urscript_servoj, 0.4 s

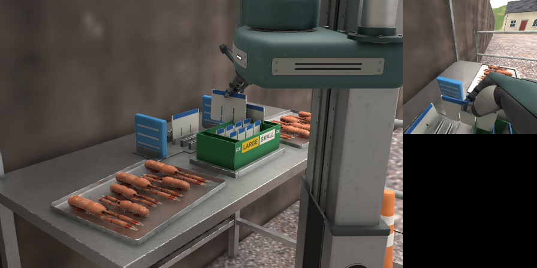R joints 88 58 120 -47 59, 111 -528 185, 53 -38 -76, -66 -74 -9, 0, tips 15 39 125, 17 53 126, 7 44 68. Torso joints 916. Base. Camera 247 893 522, -3 -95 -32, -100 3 0
servoj([1.5440, 1.0124, 2.0955, -0.8139, 1.0273])
rq_move(255)
set_thumb([0.015, 0.039, 0.125])
set_index([0.017, 0.053, 0.126])
set_middle([0.007, 0.044, 0.068])
set_torso([0.916])
set_base([0.000, 0.000, 0.0000])

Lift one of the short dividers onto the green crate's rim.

servoj([1.5416, 1.0378, 2.0819, -0.8257, 1.0290])
rq_move(254)
set_thumb([0.017, 0.045, 0.123])
set_index([0.017, 0.048, 0.124])
set_base([0.000, 0.000, 0.0003])
